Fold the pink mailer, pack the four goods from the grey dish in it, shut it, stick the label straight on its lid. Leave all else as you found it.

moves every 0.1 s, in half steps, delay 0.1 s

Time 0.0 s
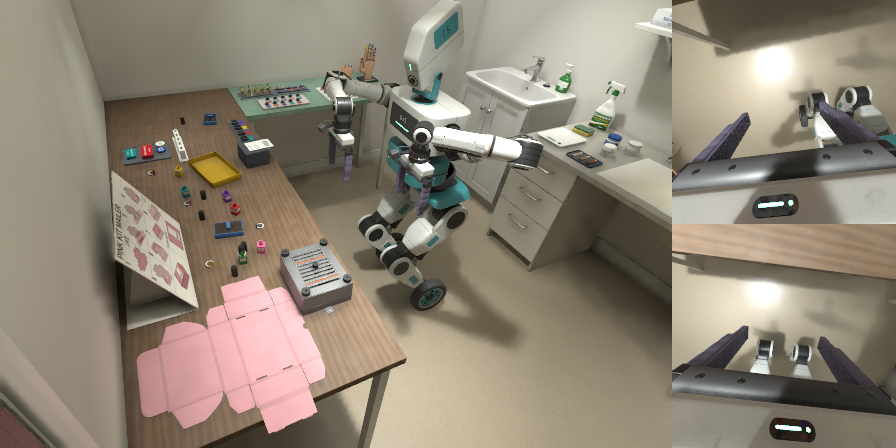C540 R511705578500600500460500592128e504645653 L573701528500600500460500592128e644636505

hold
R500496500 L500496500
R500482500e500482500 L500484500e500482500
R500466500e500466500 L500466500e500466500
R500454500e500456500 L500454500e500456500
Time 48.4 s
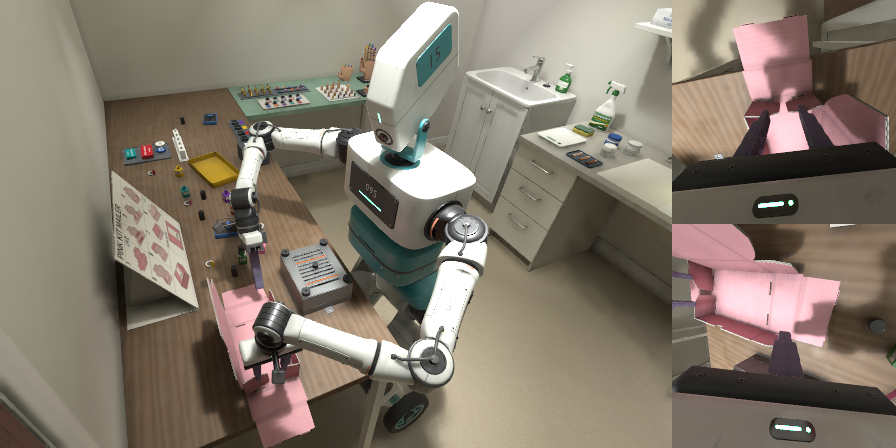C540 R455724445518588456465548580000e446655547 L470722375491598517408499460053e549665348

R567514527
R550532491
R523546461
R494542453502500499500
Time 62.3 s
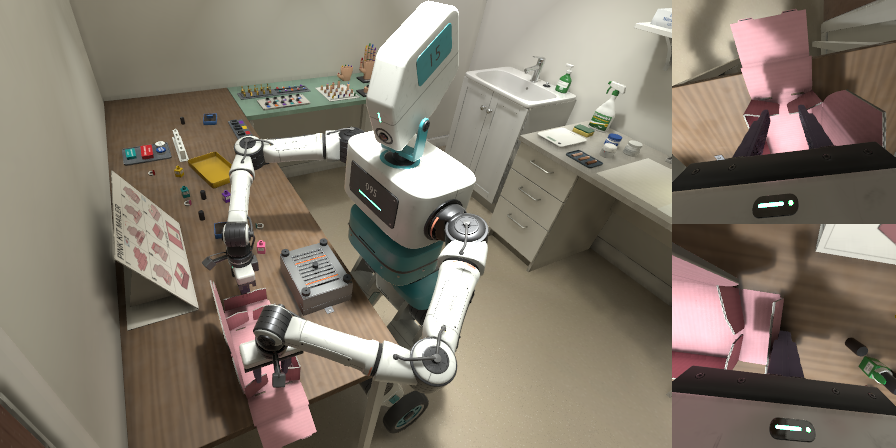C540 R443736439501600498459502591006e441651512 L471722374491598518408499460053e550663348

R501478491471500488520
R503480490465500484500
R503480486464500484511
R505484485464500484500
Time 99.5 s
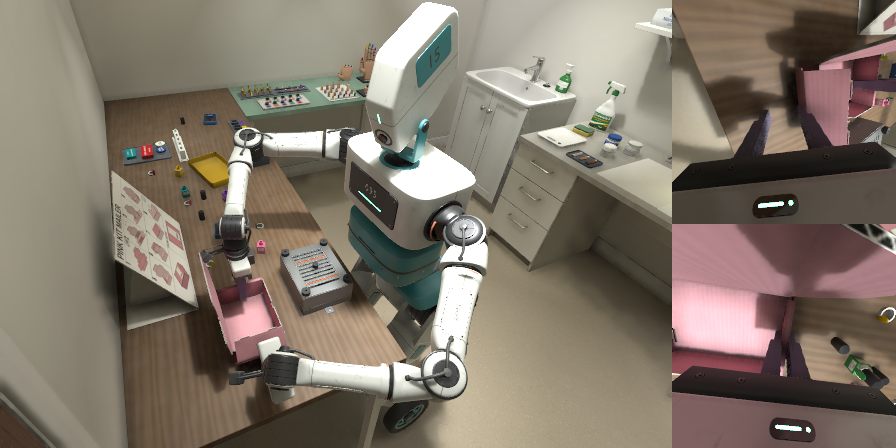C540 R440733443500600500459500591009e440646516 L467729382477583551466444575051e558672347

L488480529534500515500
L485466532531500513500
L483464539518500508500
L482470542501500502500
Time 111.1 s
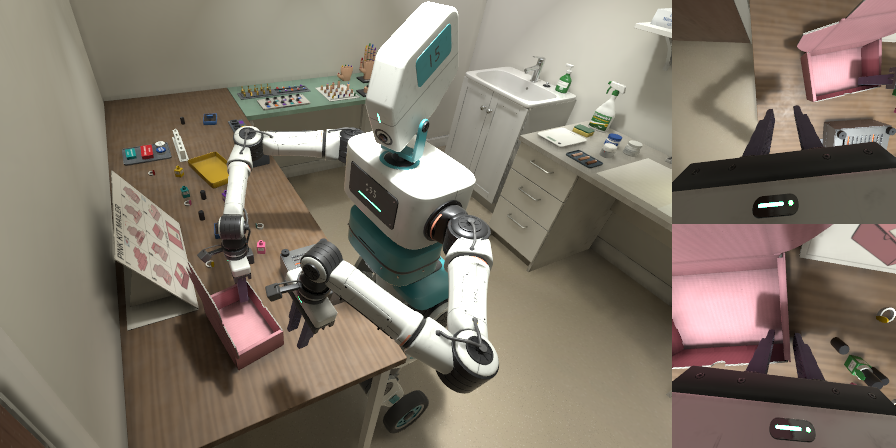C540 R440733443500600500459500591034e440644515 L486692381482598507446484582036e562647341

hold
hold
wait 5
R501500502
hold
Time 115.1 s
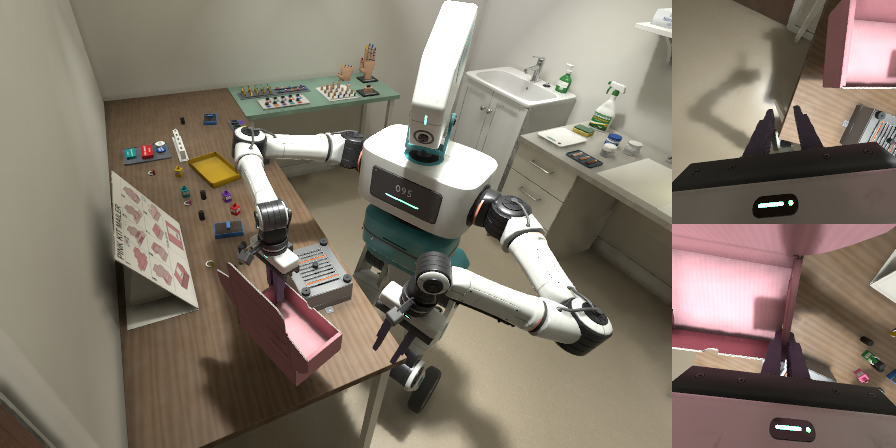C540 R474699413500600500428500569009e447630483 L540692372480598500419484556036e625647364

B474498579
B473498581
B473498582
B473498582
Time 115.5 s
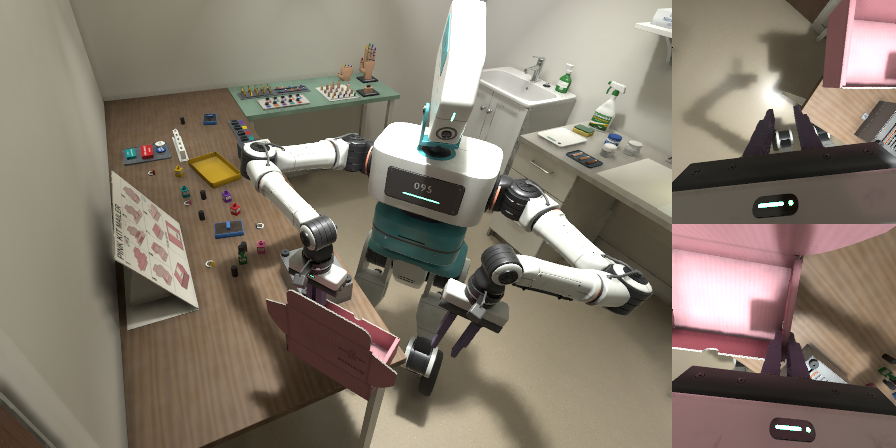C540 R500699401500600500413500550009e457630463 L574692377481598495408484535036e659647390

B472498583
B472498583
B473498581
B474498579
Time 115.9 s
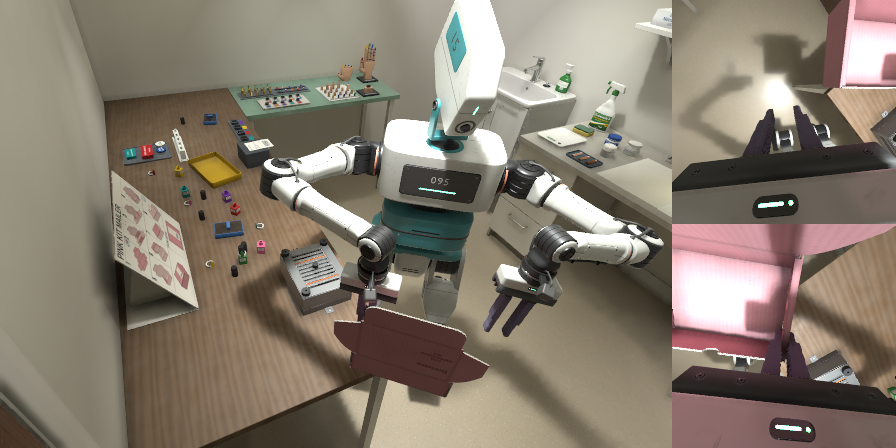C540 R530699396500600500404500526009e473630445 L608692392483598490402484511036e687647425

B475498577
B475498575
B476498571
B478499567
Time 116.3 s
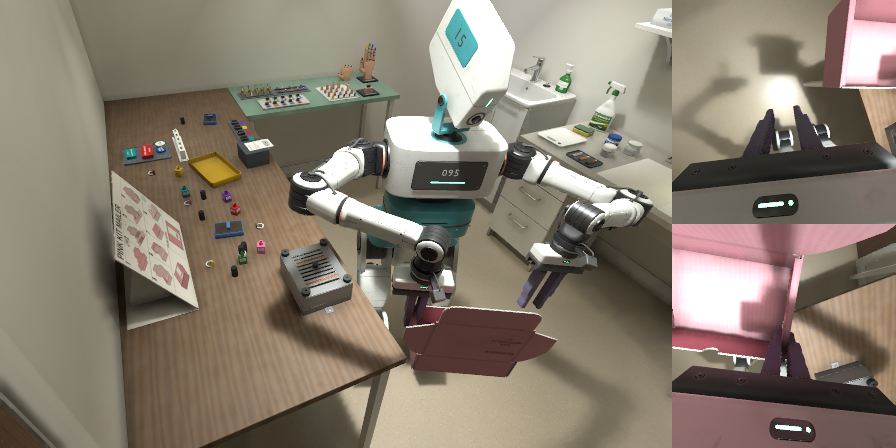C540 R559699398500600500400500503009e491630432 L635692413486598487402484487036e704647464

B480499563
B481499558
B482499552
B484499546
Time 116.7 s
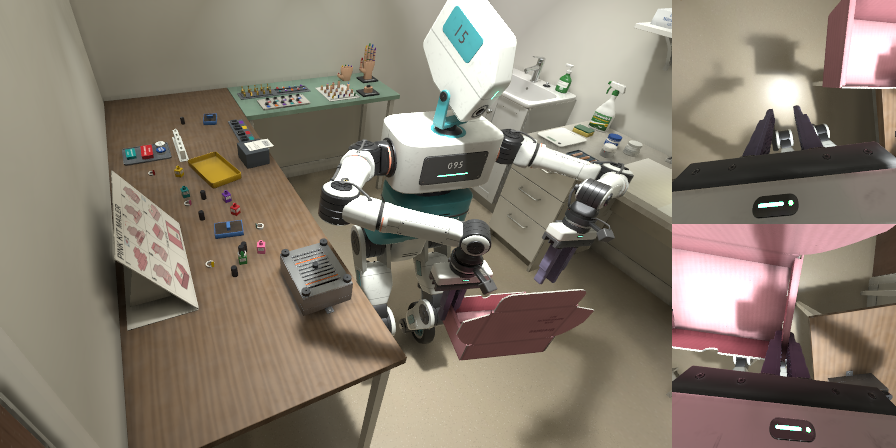C540 R581699405500600500401500483009e508630425 L653692434488598484407484468036e710647498

R497500499 L497500499 B487500540
B489500534
B491500527
B493500521
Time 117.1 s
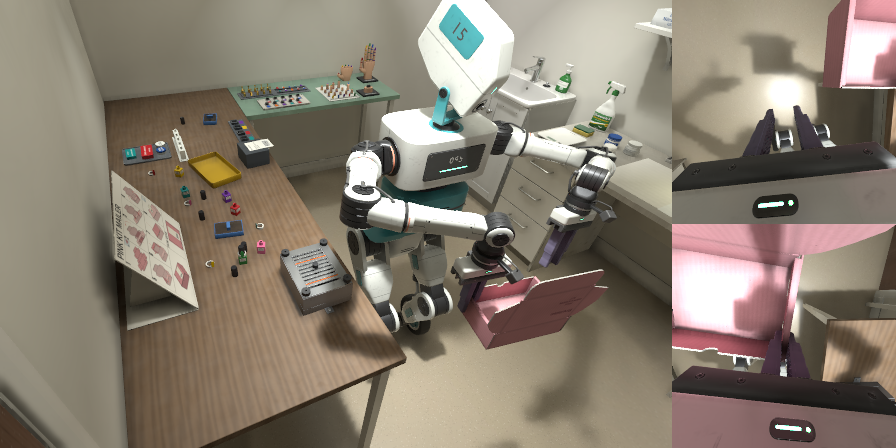C540 R594699412500600500404500471009e520630423 L662692450491598483411484457036e711647520

B496500514
R499500498 L499500498 B498500506
B498500501
B494500499
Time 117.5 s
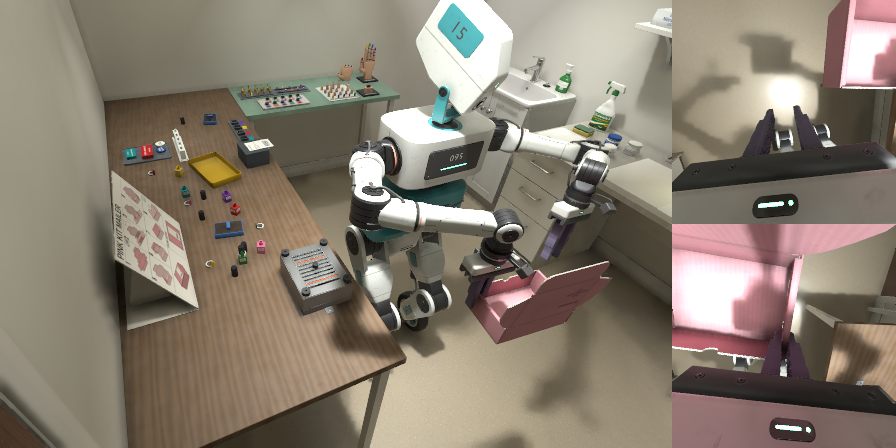C540 R599699415500600500406500466009e524630422 L665692456491598482413484453036e711647528

B487500499
B481500500
B476500500
B471500499
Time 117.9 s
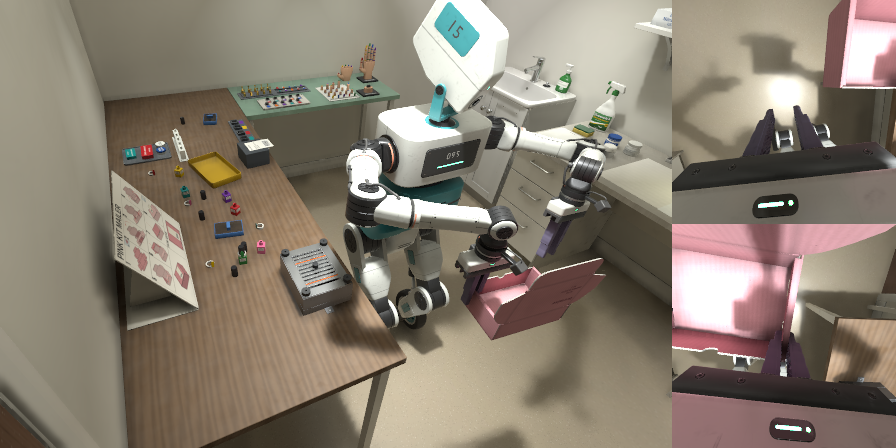C540 R596699419500600500406500467009e521630427 L663692460491598483413484453036e708647532

B465500499
R499498503 B460500499
B455500499
B451500498
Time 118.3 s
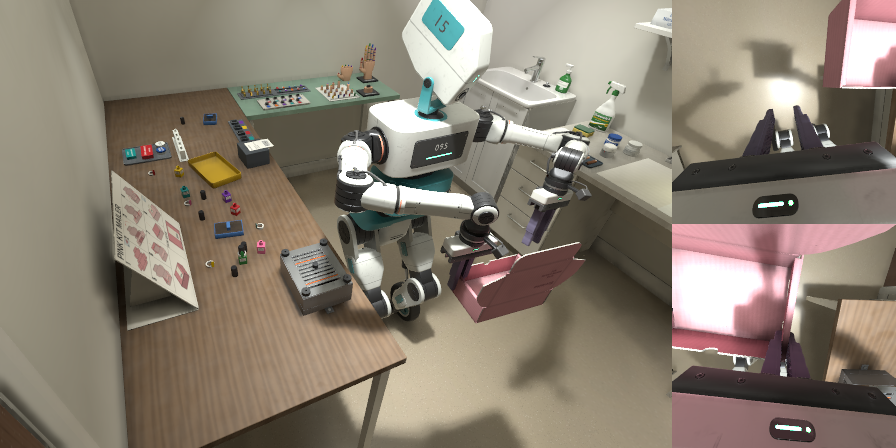C540 R589699432500600500406500467009e514630440 L656692473491598483413484453036e702647545

B447500498
B443500498
B439500498
B437500498
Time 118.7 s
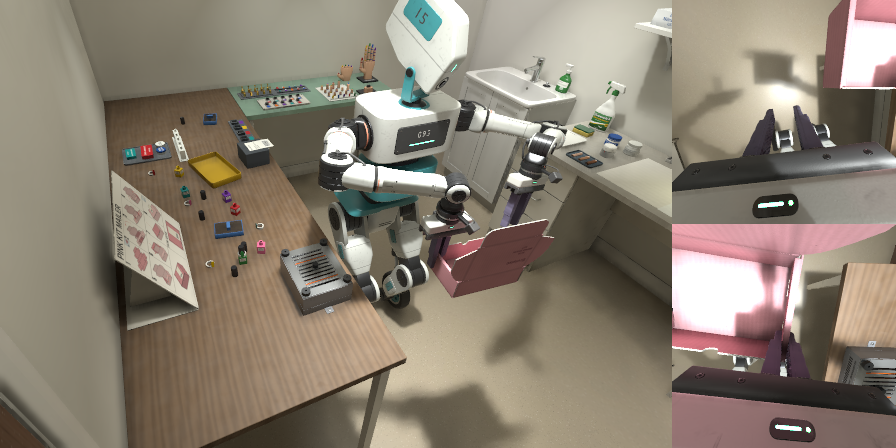C540 R578699453500600500405500467009e503630462 L645692493491598483413484454036e691647565

B434500498
B432500498
B430500498
B429500498
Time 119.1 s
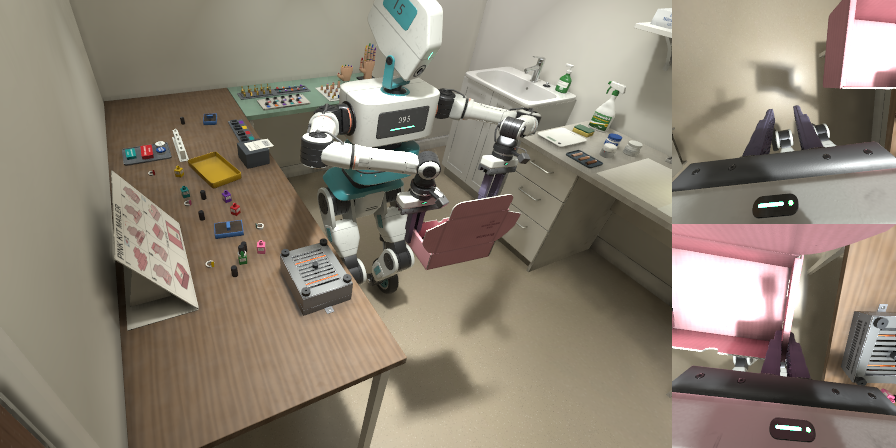C540 R565699479500600500405500468009e490630488 L632692519491598483413484454036e679647590

B428500498
B427501498
B427501497
B428500497
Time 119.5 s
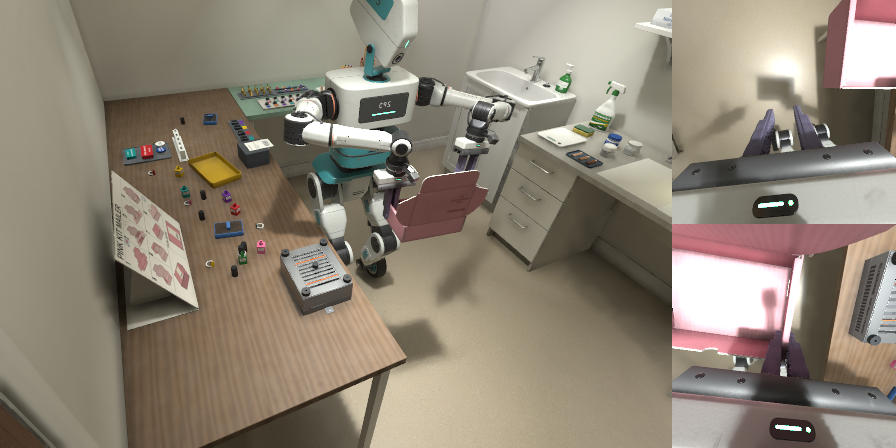C540 R550699508500600500405500469009e476630517 L618692547491598483412484455036e665647618

B429500498
B431500498
B433500498
B435500498
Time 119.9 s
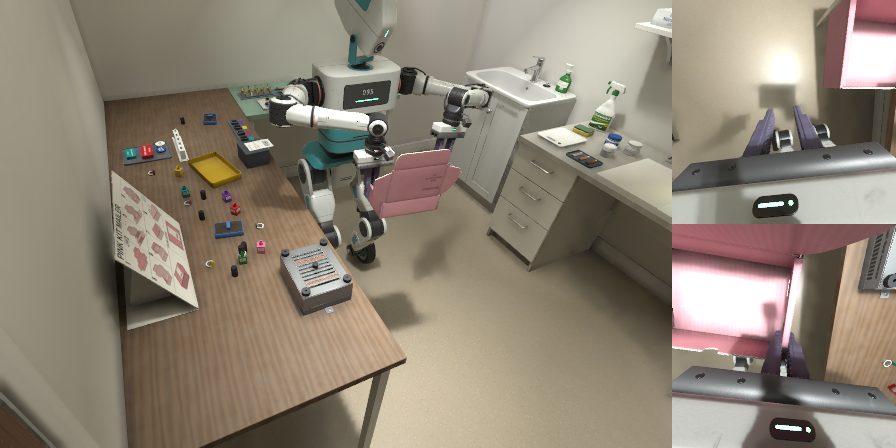C540 R536699537500600500405500469009e461630546 L604692576491598483412484455036e652647646

B438500498
B441500498
B445500498
B449500498
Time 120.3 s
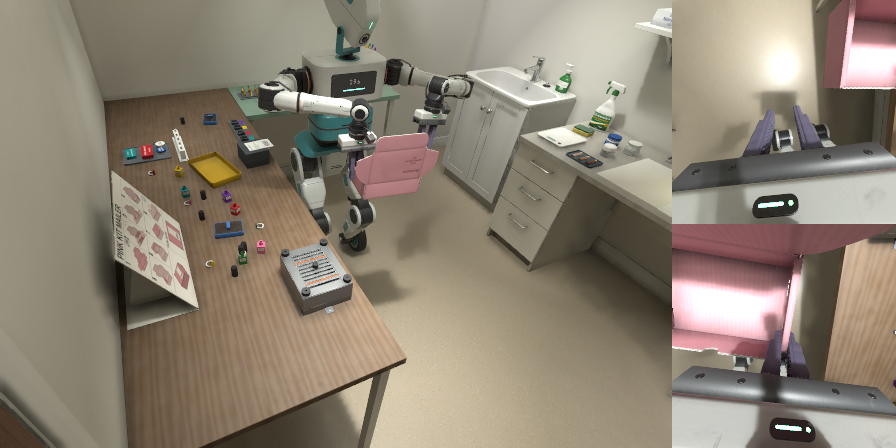C540 R524699562500600500405500470009e449630572 L592692600491598483412484456036e640647670

B453500499
B457500499
B462500499
B468500499
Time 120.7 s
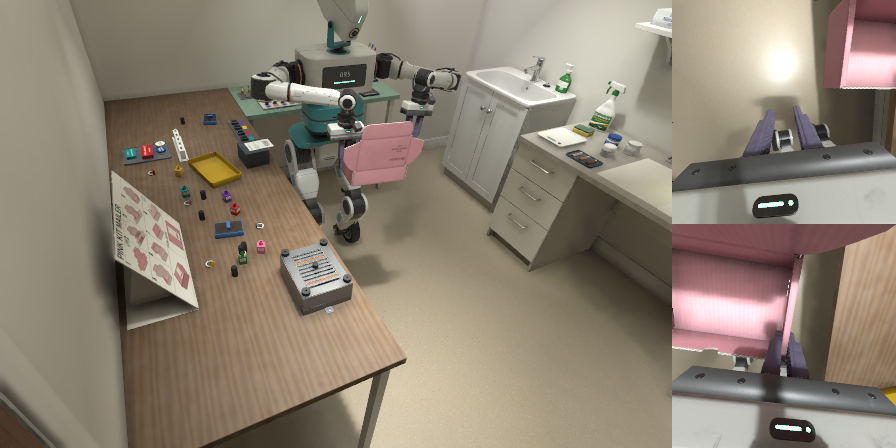C540 R514699581500600500404500470009e440630591 L582692619491598483411484456036e631647689

B474500499
B479500499
B484500499
B490500500
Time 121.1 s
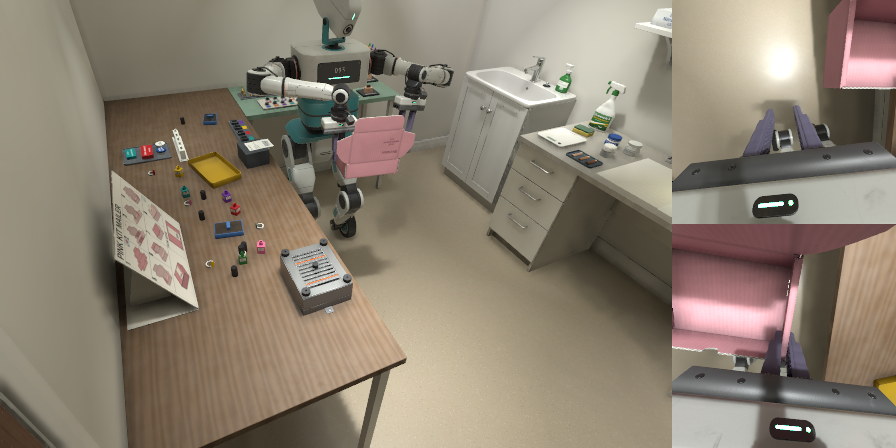C540 R509699592500600500404500471009e434630603 L577692630491598483411484457036e626647700

hold
B500500494
B502500483
B503500471
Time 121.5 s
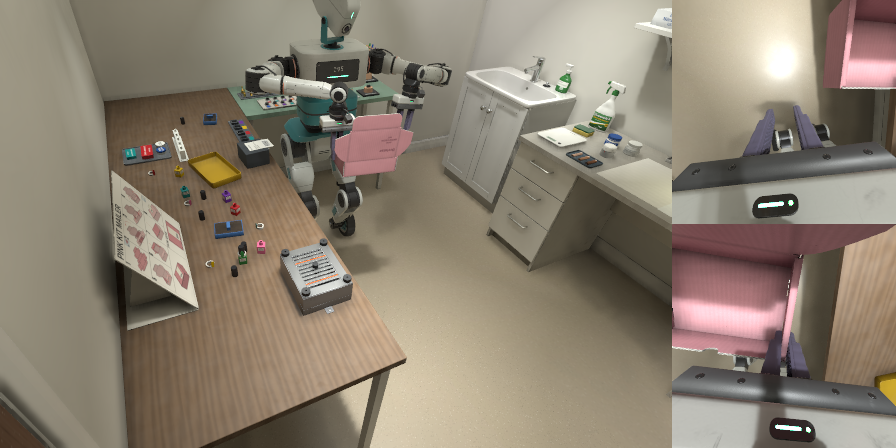C540 R507699594500600500404500471009e433630606 L576692632491598483411484457036e625647701

L497500499 B504500460
R497500499 B505500449
B505500440
B506500433
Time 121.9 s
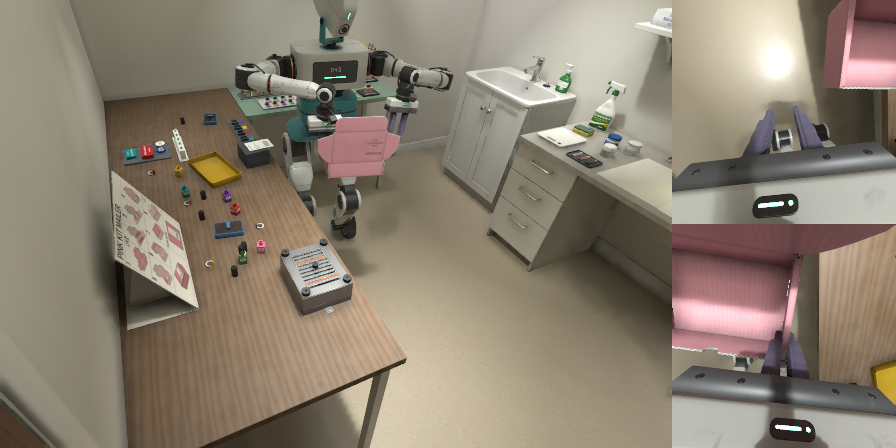C540 R493699592500600500402500483009e421630612 L566692621489598484407484468036e623647684

B507499428
L499500498 B507499425
B507499425
B507500426
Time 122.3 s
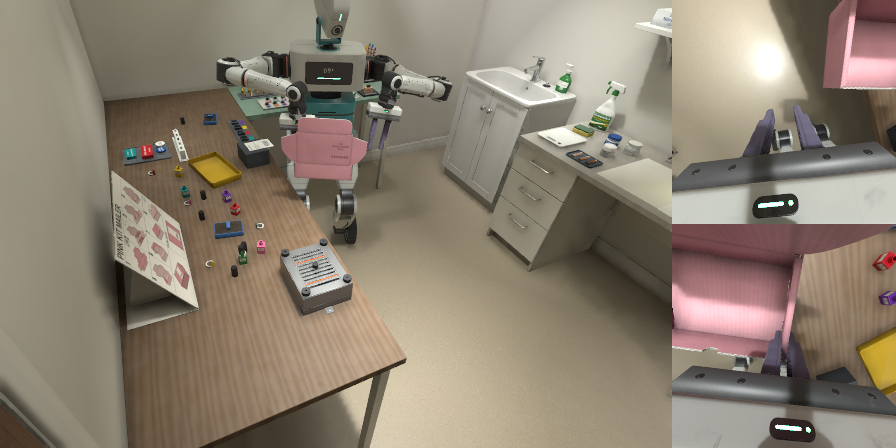C540 R467699592500600500400500504009e400630627 L544692604486598487402484489036e613647654

B507500430
B506500436
B506500444
B505500453
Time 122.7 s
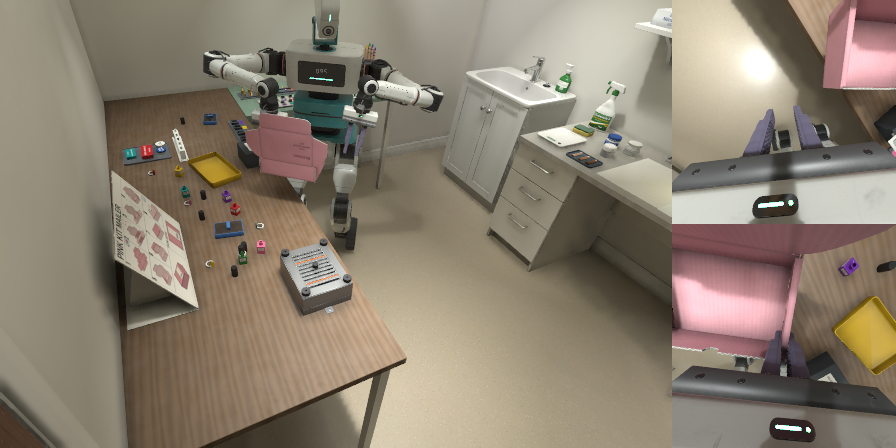C540 R439699598500600500404500528009e381630650 L517692592483598491402484512036e594647621

L503500501 B503500464
B502499476
R503498501 B501500489
R504500499 L502500499
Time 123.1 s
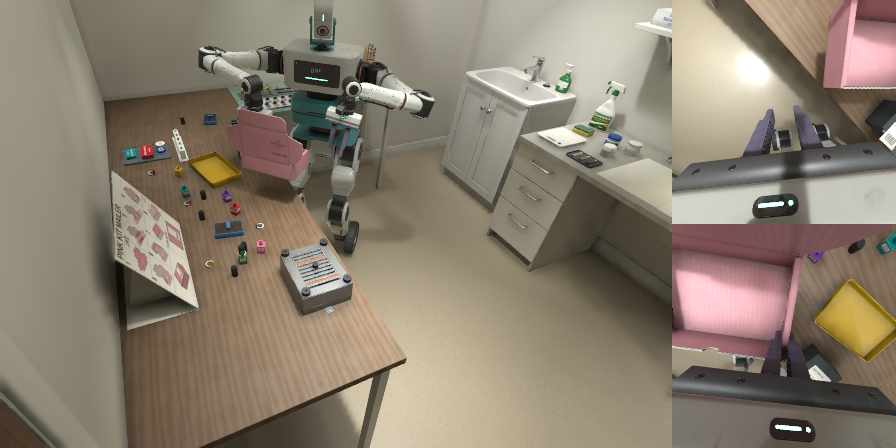C540 R428699602500600500407500537009e377630658 L506692589482598492404484522036e587647613

hold
hold
hold
hold
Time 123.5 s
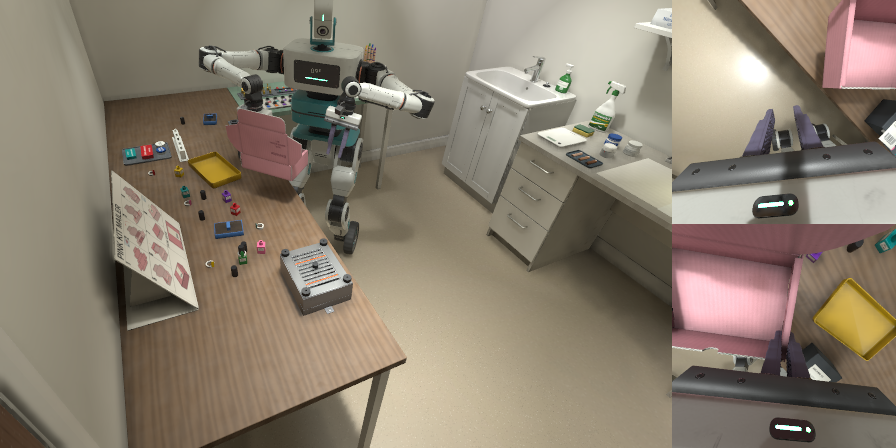C540 R429699602500600500407500537009e377630658 L506692589482598492404484522036e587647613

hold
R505502502500512500500
R510506504500524500500
R515508505500532500500
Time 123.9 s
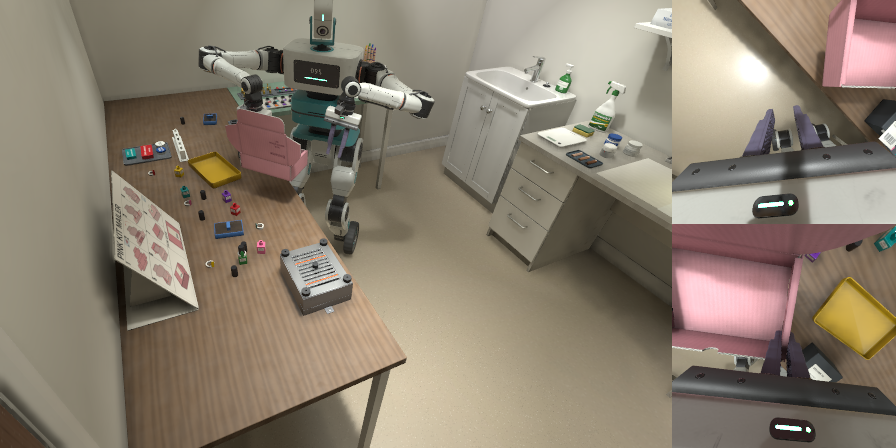C540 R429700603500600500409500541009e378630657 L505692589482598492404484522036e587647613

R515508505499534498500
R515508505499534498500
R516508507500534500500
R516510507500534500500
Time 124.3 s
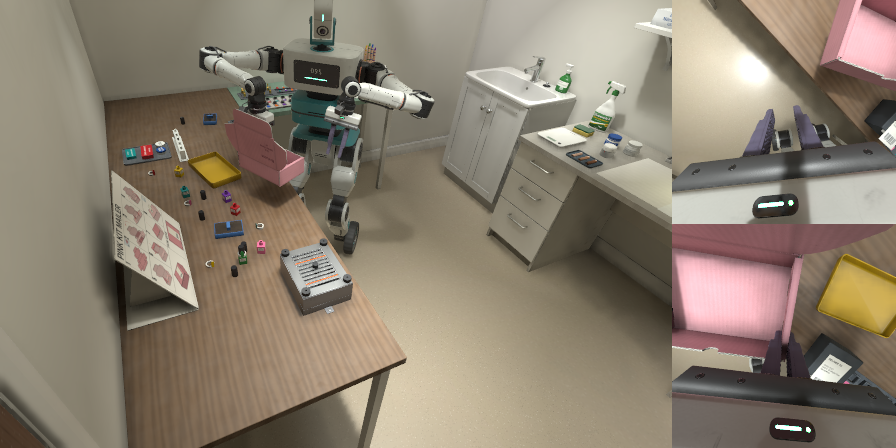C540 R432701604500600500422500562009e378630657 L505692589482598492404484522036e587647613

R515512505500534500500
R515516505500534500500
R515522505500532500500
R512538504497528499500
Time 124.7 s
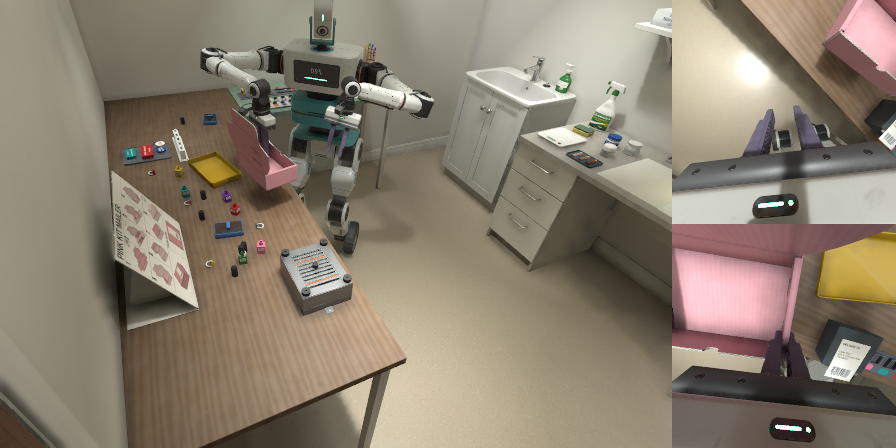C540 R435704605500600500441500581009e380631655 L505692589482598492404484522036e587647613

R510556503497522499500e505518491
R505566502
R503570501500502500500
R500570500
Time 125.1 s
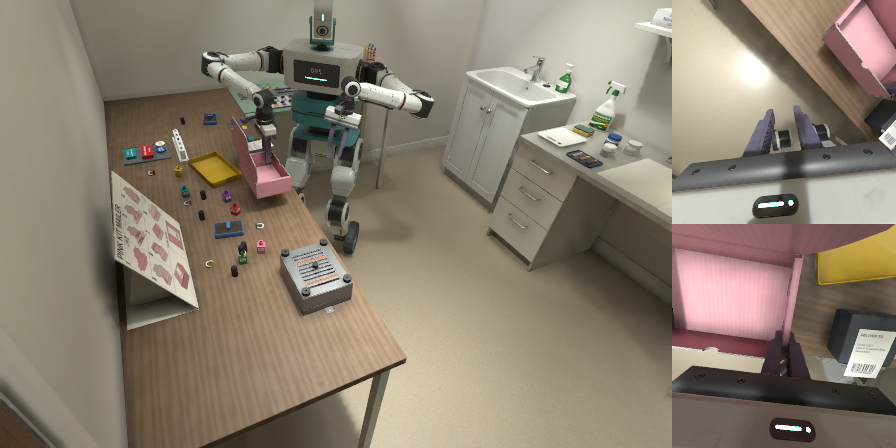C540 R438716606500600500455500589009e381635653 L505692589482598492404484522036e587647613

R499564498
R500548500
R500532500
R500522500
